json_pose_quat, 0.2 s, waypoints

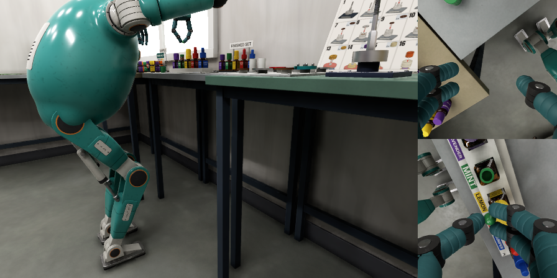R 396 -44 1019, 0 0 -100, 95 -32 0, 4, tips 0 -11 146, 12 9 147, -12 9 147. L 317 280 1032, 0 1 -100, -64 -77 -1, 60, tips 0 40 146, 12 -37 147, -12 -38 147. Base. Camera -261 -1170 883, 56 78 -28, 81 -58 -2
{"right": {"position": [0.396, -0.044, 1.019], "rotation": [0.001, -0.813, -0.582, 0.001], "gripper": 0.004, "thumb": [0.000, -0.011, 0.146], "index": [0.012, 0.009, 0.147], "middle": [-0.012, 0.009, 0.147]}, "left": {"position": [0.317, 0.280, 1.032], "rotation": [0.005, -0.940, 0.340, 0.001], "gripper": 0.060, "thumb": [0.000, 0.040, 0.146], "index": [0.012, -0.037, 0.147], "middle": [-0.012, -0.038, 0.147]}, "base": [0.000, 0.000, 0.000]}

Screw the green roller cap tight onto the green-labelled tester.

{"right": {"position": [0.400, -0.018, 0.990], "rotation": [0.000, -0.813, -0.582, -0.003], "gripper": 0.000, "thumb": [0.000, -0.008, 0.145], "index": [0.012, 0.007, 0.147], "middle": [-0.012, 0.007, 0.147]}, "left": {"position": [0.350, 0.278, 1.000], "rotation": [0.002, -0.969, 0.247, 0.000], "gripper": 0.034, "thumb": [0.000, 0.025, 0.146], "index": [0.012, -0.025, 0.147], "middle": [-0.012, -0.026, 0.147]}}
